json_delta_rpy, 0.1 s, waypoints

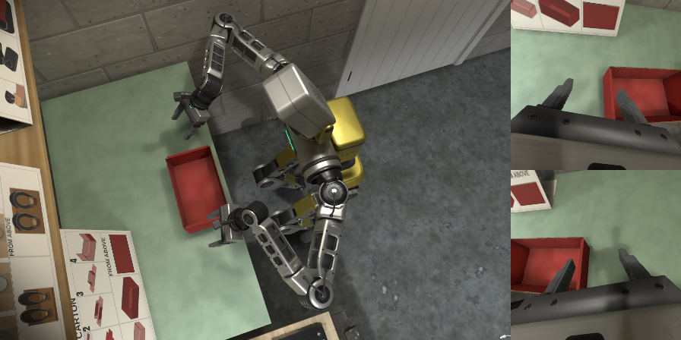R 442 -195 175, 65 14 -74, 22 -98 0, 80. L 440 195 176, 65 -14 -74, -21 -98 0, 80. Base. Camera 380 501 1464, -10 -33 -94, -95 31 -1

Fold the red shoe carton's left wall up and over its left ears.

{"done": true}
